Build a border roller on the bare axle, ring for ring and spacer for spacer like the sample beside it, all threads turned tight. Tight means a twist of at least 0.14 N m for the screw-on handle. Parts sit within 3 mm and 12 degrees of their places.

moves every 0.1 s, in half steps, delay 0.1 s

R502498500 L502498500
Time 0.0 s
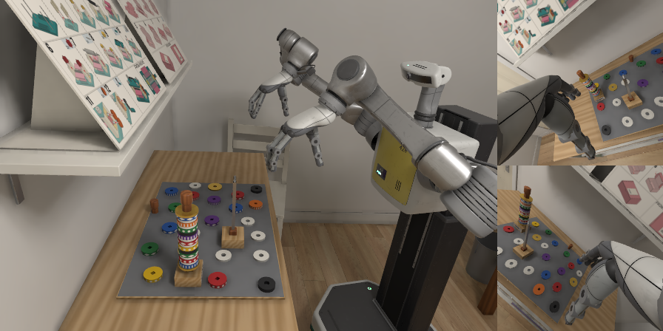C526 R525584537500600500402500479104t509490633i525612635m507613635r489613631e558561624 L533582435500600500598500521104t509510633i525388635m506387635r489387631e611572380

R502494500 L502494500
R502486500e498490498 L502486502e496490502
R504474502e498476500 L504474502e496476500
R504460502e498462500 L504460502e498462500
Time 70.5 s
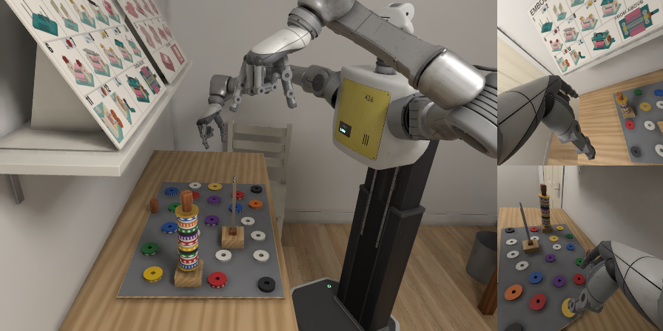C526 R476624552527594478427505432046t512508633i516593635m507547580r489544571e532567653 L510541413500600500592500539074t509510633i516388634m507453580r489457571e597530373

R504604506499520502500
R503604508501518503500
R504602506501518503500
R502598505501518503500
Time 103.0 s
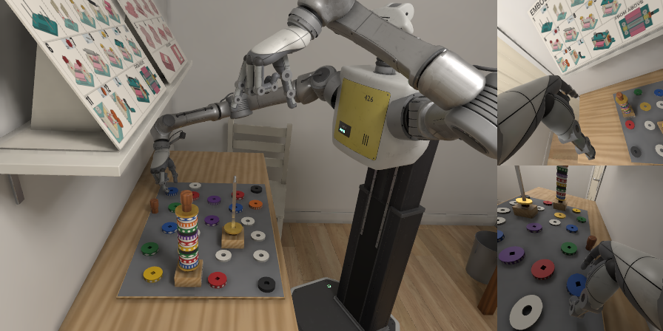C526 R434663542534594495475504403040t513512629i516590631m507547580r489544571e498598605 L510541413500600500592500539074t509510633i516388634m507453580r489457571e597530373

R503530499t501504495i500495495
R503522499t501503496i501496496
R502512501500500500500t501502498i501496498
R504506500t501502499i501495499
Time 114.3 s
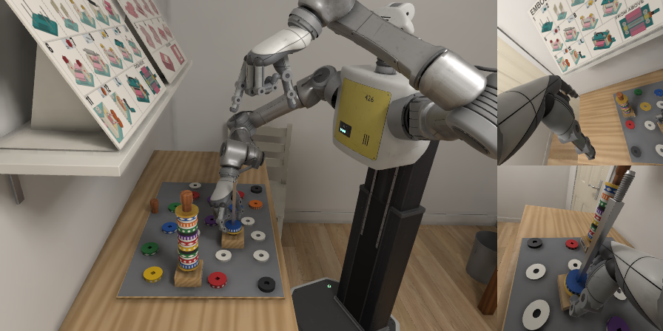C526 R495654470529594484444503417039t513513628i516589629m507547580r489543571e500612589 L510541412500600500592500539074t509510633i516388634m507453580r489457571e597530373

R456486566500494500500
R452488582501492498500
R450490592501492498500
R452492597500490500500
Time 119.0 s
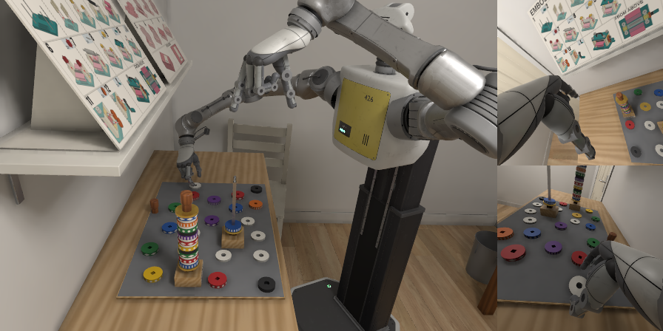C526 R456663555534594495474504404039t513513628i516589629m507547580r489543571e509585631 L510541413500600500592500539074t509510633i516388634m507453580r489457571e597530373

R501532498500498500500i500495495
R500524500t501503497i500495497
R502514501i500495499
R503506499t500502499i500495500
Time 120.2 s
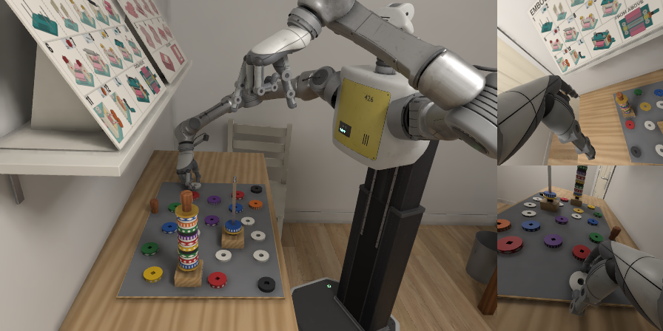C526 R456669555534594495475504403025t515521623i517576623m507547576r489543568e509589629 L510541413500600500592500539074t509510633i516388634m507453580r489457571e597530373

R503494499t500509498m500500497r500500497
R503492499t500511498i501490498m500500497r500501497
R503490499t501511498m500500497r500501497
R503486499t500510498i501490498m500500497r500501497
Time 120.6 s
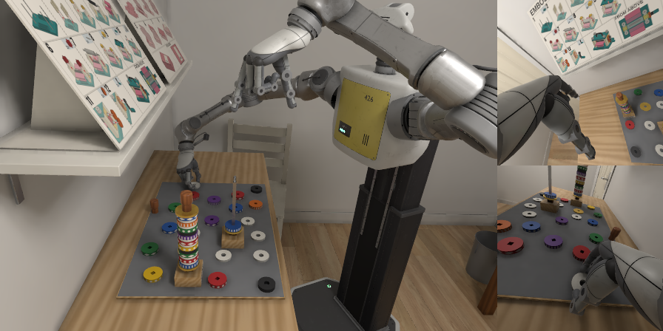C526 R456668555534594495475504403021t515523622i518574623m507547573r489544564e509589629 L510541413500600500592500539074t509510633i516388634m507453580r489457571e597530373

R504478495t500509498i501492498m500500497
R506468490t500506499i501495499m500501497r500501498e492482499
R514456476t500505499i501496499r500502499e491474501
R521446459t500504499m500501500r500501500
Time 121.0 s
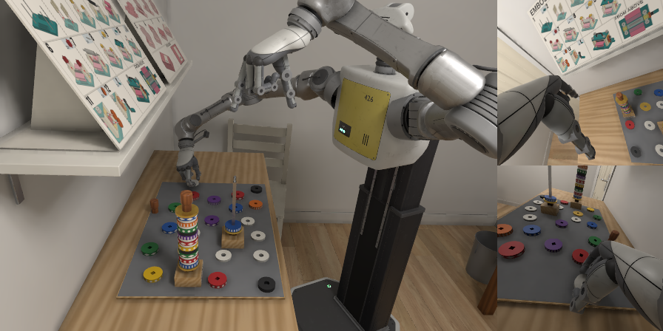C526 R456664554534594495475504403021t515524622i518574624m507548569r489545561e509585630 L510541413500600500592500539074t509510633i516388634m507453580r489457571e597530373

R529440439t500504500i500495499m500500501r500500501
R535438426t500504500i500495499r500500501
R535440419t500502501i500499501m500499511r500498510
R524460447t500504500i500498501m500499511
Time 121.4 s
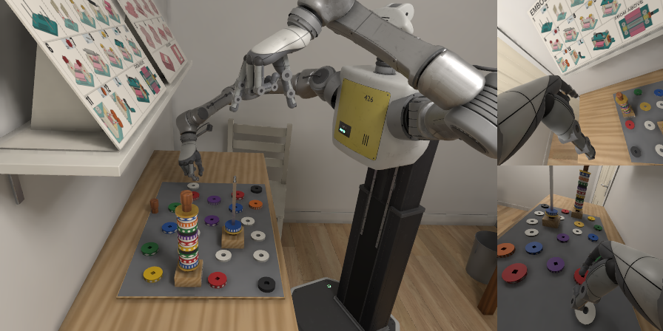C526 R462652541534594496475505403011t516530622i519566622m507548570r489546562e506580629 L510541413500600500592500539074t509510633i516388634m507453580r489457571e597530373

Rt500504500i500497501
R504498500t501505500
Rt501504500i501495500
Rt501504500i501495500
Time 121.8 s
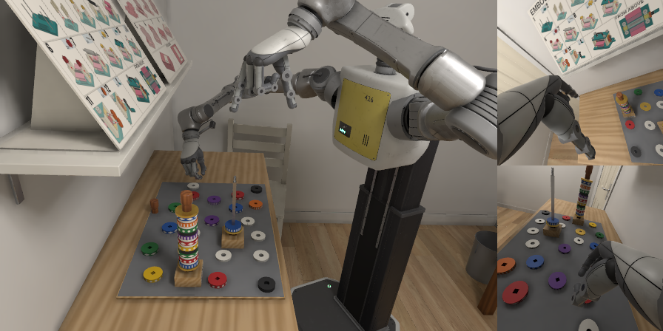C526 R464648536534594496475504403005t517534622i519564624m507547580r489544571e506580629 L510541413500600500592500539074t509510633i516388634m507453580r489457571e597530373

Rt501504500i501495500
Rt501504500i500495500
Rt501504500i500495500
Rt501504500
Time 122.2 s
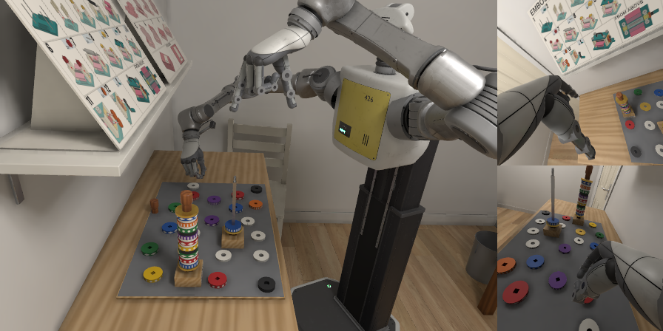C526 R464648536534594495475504403000t518539622i519558624m507547580r489544571e506580629 L510541413500600500592500539074t509510633i516388634m507453580r489457571e597530373

Rt500504501
Rt501504501
Rt500501500i500498499
Rt500504498i501495498m500500499r500500499
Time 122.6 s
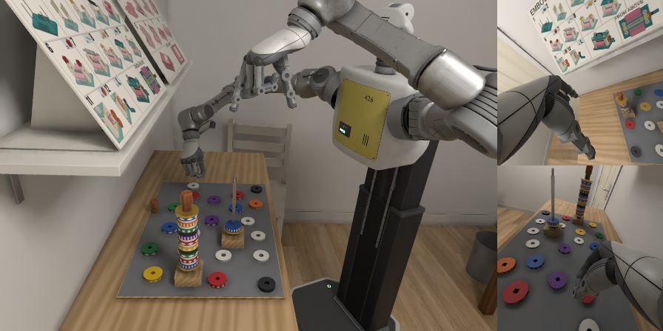C526 R464648536534594495475504403000t518543623i519556624m507547580r489544571e506580629 L510541413500600500592500539074t509510633i516388634m507453580r489457571e597530373

Ri501496498m500500497r500500497
Ri501496498m500500496
Rr500500497
Rm500500497r500501497
hold
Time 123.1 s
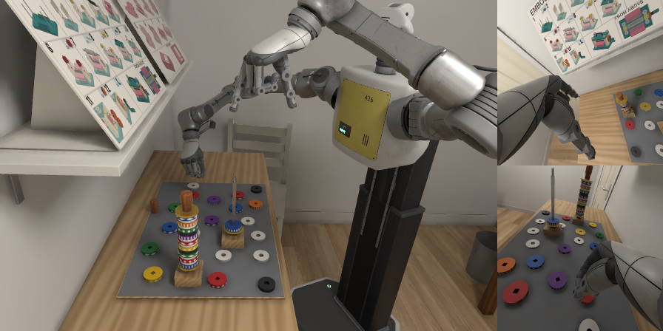C526 R464648536534594495475504403000t518543622i520555624m507547576r489544568e506580629 L510541413500600500592500539074t509510633i516388634m507453580r489457571e597530373

Rt500503499i500497498m500500498
hold
hold
hold
Rt501502499i501498499
hold
Rr500500499
hold
hold
hold
hold
hold
hold
hold
hold
Rt500502499
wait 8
Ri500498498
hold
hold
hold
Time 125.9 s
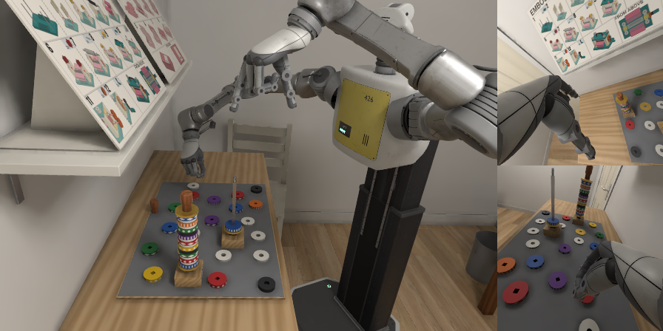C526 R464648536534594495475504403000t518543622i520556623m507547574r489545565e506580629 L510541413500600500592500539074t509510633i516388634m507453580r489457571e597530373

Rt500501499i500498499
hold
hold
hold
hold
Rt500502500
hold
hold
hold
hold
hold
hold
hold
hold
hold
hold
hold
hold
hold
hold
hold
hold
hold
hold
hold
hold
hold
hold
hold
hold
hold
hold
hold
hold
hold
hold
Rt501502499
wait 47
R499502508t500501500i501500500r500500501
R492508519t499492502i499511504m500500502r500499502
R486516533t496479505i497526506m500499504r500499505
R480524544t495471506i496531505m500500506r500499505
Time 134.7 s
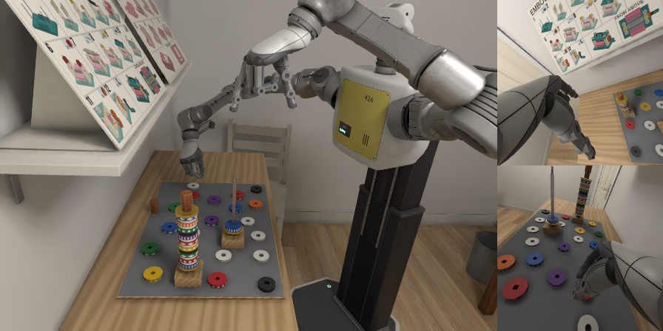C526 R462650539534594495475504403006t517535624i519567627m507547576r489544567e507580629 L510541413500600500592500539074t509510633i516388634m507453580r489457571e597530373

R473534556t496476504
R471540560t497485502
R474538554t499496500
R478532543
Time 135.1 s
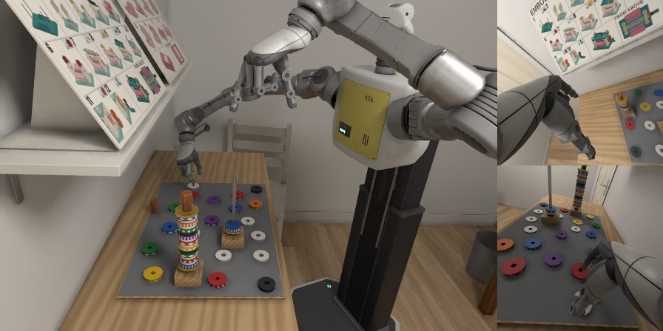C526 R456658551534594495475504403041t513511628i516589629m507547580r489544571e508584630 L510541413500600500592500539074t509510633i516388634m507453580r489457571e597530373

R488524525t500502499
R495518511t500501500
R498508504
hold
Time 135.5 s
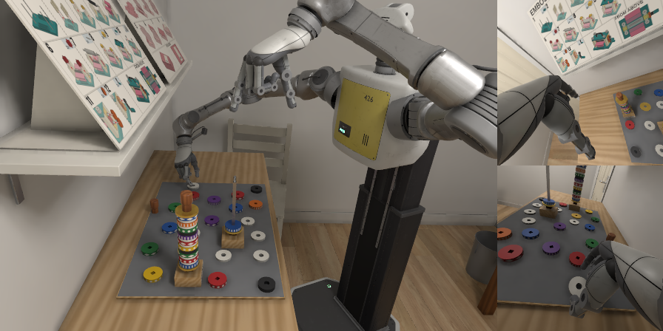C526 R454663555534594495475504403039t513513628i516589629m507547580r489544571e508586629 L510541413500600500592500539074t509510633i516388634m507453580r489457571e597530373

hold
hold
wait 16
R503514499t501503497i500496497
R501530498500502500500t501504495i500494495
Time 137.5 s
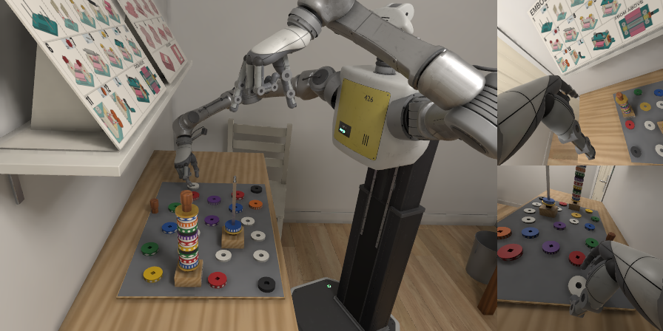C526 R454663555534594495475504403039t513513628i516589629m507547580r489544571e508587629 L510541413500600500592500539074t509510633i516388634m507453580r489457571e597530373

R501532498t501504495i500495495
R503522499t501503497i501496497
R504514502i500496499
R504508500t500502499i500496500e493502491
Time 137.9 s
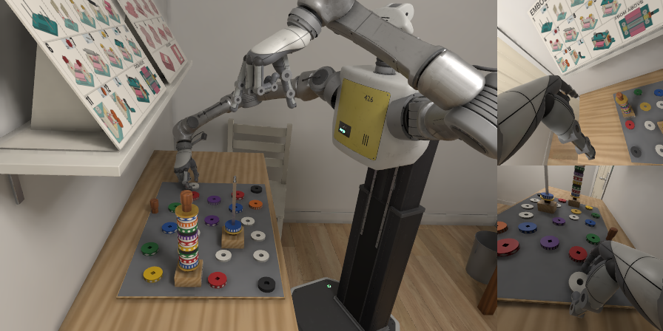C526 R453669555534594495474504404030t514518623i517582624m507547580r489544571e508590627 L510541413500600500592500539074t509510633i516388634m507453580r489457571e597530373

R503502499t500502499i500495500
R503500499t501503500i500501500
Rt501504500
Rt500501500i500497499
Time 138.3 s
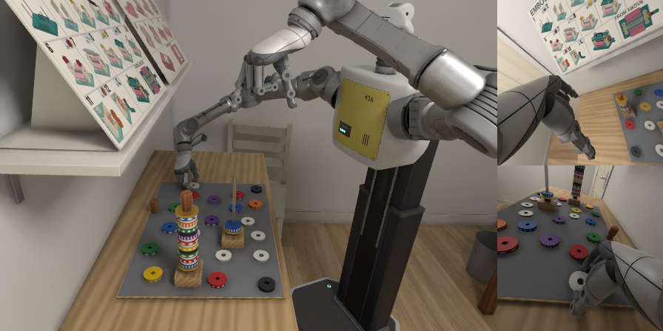C526 R454670554534594495474504403027t515520622i517579623m507547580r489544571e508590627 L510541413500600500592500539074t509510633i516388634m507453580r489457571e597530373

R502498501t500503500i501494499m500500498r500500498
Rt500503500m500500496r500500497
R503496499t500504499i501494499
R503494499t500505499m500500497r500501497
R502492501t500505499m500500497
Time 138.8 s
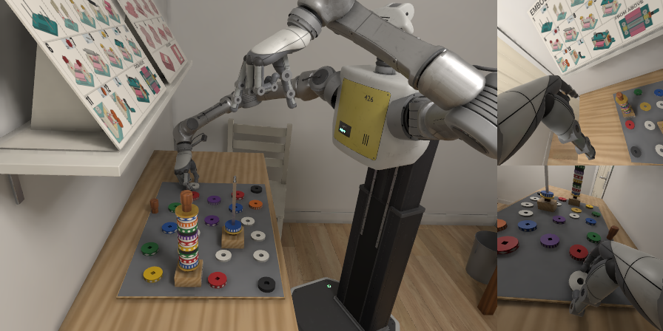C526 R454669554534594495474504403025t515521622i517577623m507547576r489544568e508589627 L510541413500600500592500539074t509510633i516388634m507453580r489457571e597530373

R502492501r500501498
R503490499t500506499i500495499m500500498r500500498
R503486499t500507499i500494499m500500498r500500498
R503478497t501508499i501493499m500500498r500501498
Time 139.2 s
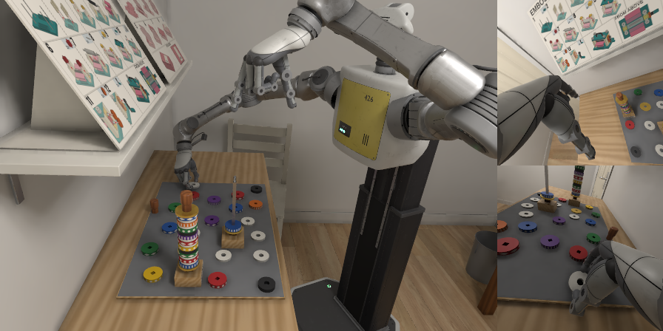C526 R454668554534594495474504403025t515521622i517576623m507547573r489545565e508589628 L510541413500600500592500539074t509510633i516388634m507453580r489457571e597530373

R506466490t500509498i501492498m500501497r500501498
R512454475t500508498i501493498r500501497
R521444459t500505499i500496499m500501498
R529438440500502500500t500505499m500500499r500500499
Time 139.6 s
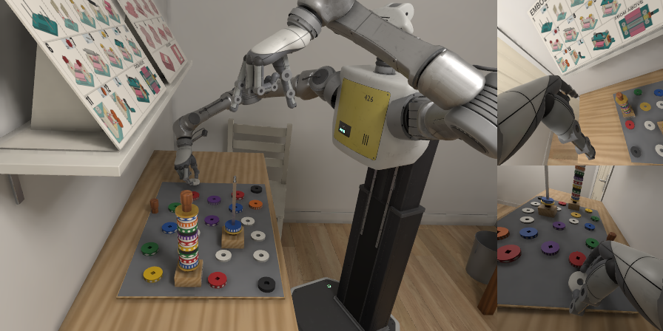C526 R455661551534594495474504403025t515521622i517576623m507548570r489546562e508584629 L510541413500600500592500539074t509510633i516388634m507453580r489457571e597530373

R534434427t500506499i501495499
R537436420500502500500t500507499i501494498m500500499
R538438416t500508499i501493498r500501499e480478481
R539440414498502499500t500508498i501491497m500500499
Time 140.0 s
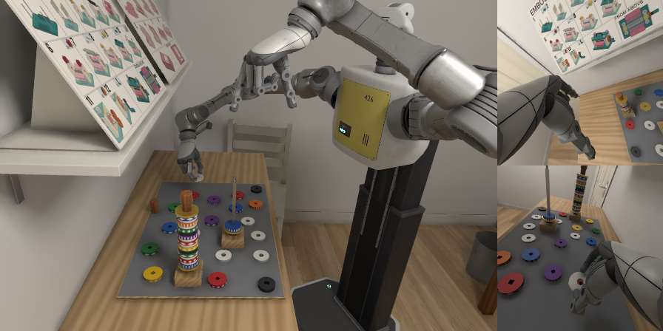C526 R461648536534594495473505404024t515522622i517576624m507548569r489546562e505579627 L510541413500600500592500539074t509510633i516388634m507453580r489457571e597530373

R539440414498504499500t500509498i501490497m500500499
R538442416t501510498
R538442416t501510498
R539442414500502500500t501510498
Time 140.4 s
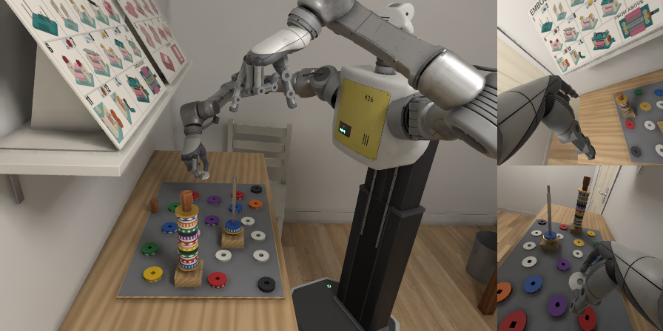C526 R469636518534594494471505404024t515522622i517576624m507548568r489547561e500577621 L510541413500600500592500539074t509510633i516388634m507453580r489457571e597530373

R539444414500504500500t501510498
R539444414
R537444414497504501500t501510498e468490441
R537442414t501510498
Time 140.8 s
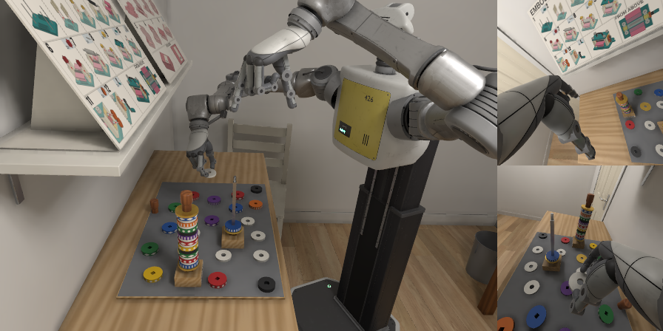C526 R477624500534594494469505405024t515522622i517576624m507548568r489547561e493575610 L510541413500600500592500539074t509510633i516388634m507453580r489457571e597530373

R537442416t500509498i501491497
R536444417500502500500t500506499i501494498r500500499
R532448420t500504499i501495498
R528456431498502499500t500504499m500500501r500500501
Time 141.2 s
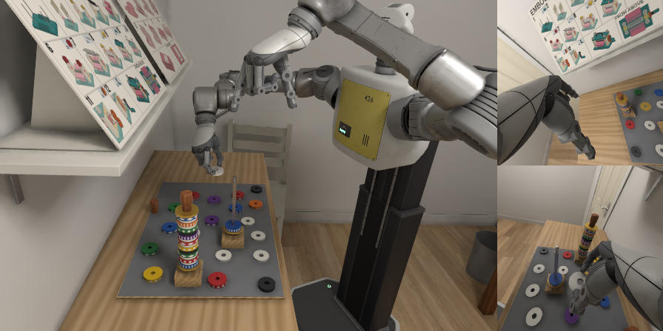C526 R484613482533594493467505406024t515522622i517576624m507548568r489547560e487573596 L510541413500600500592500539074t509510633i516388634m507453580r489457571e597530373

R524464447498502499500r500499502
R516476466t500504499i500496499m500500502
R510484480499502502500
R506492491
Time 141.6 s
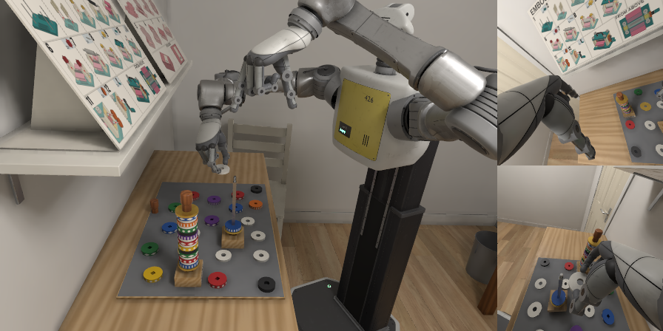C526 R488607472534594493466505406025t515521622i517576623m507548570r489546562e485571587 L510541412500600500592500539074t509510633i516388634m507453580r489457571e597530373

hold
hold
hold
hold
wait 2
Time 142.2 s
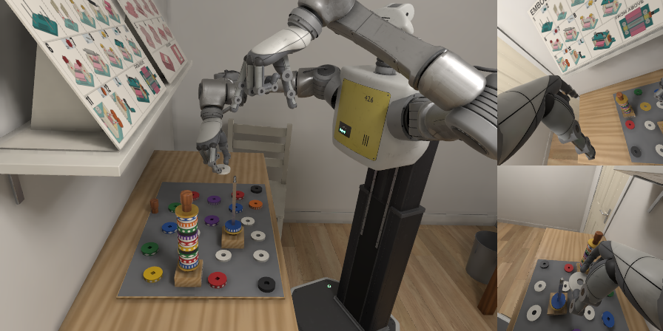C526 R488606471533594492466504406025t515521622i517576624m507548570r489546562e485571587 L510541412500600500592500539074t509510633i516388634m507453580r489457571e597530373

R500500504
hold
R503498503
hold
hold
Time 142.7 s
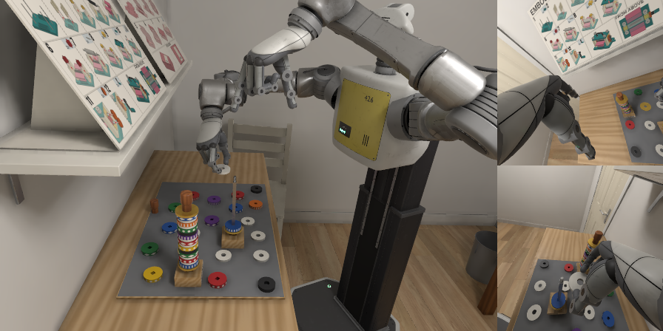C526 R488606471533594492466504406025t515521622i517576624m507548570r489546562e485571588 L510541412500600500592500539074t509510633i516388634m507453580r489457571e597530373

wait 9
R517500496497500497500
R532500491493500495500
R539502490491500494500
R539500490490500494500
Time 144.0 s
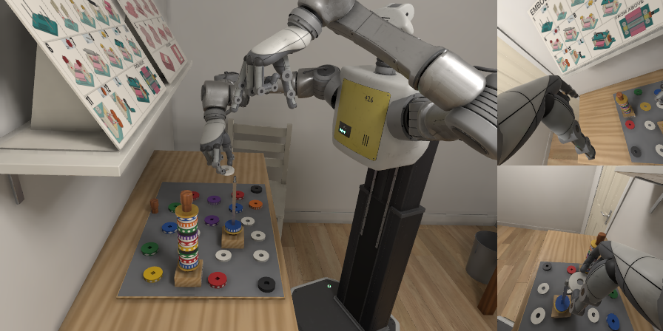C526 R493607470535593489466502406025t515521622i517576624m507548570r489546562e486574588 L510541412500600500592500539074t509510633i516388634m507453580r489457571e597530373

R531502493
R521502496494500498500
R512510498
R506516500
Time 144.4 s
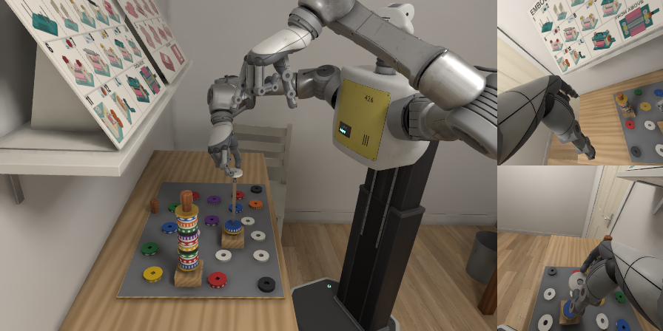C526 R497608468537592485466499406025t515521622i517576624m507548570r489546562e486577588 L510541412500600500592500539074t509510633i516388634m507453580r489457571e597530373

R501520503
R501520503
R501520503
R504520502
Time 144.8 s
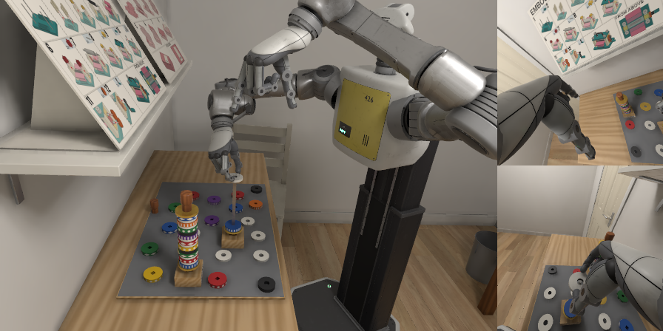C526 R497612468538591485466498406025t515521622i517576624m507548570r489546562e487580588 L510541413500600500592500539074t509510633i516388634m507453580r489457571e597530373

R501522503
R501526503
R502538501
R502554501
